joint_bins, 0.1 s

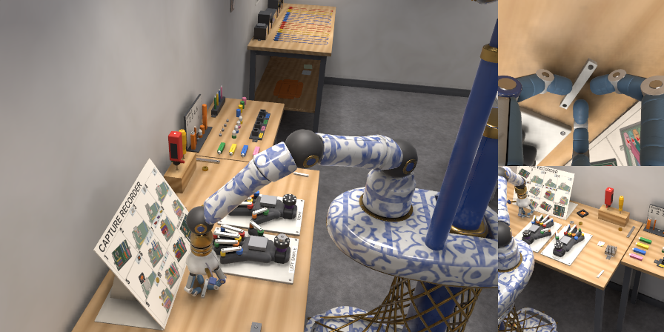R joints -38 66 -16 70 20 47 14, 563 278 7, 0 0 -100, 100 5 0, 22, tips 0 -19 133, 17 10 133, -17 9 133. Torso joints 591. Base. Camera 289 1164 1013, 14 -83 -54, -98 -18 3

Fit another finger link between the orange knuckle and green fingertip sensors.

128 129 128 128 128 128 128 22 128 128 128 128 128 128 128 128 128 128 128 128 128
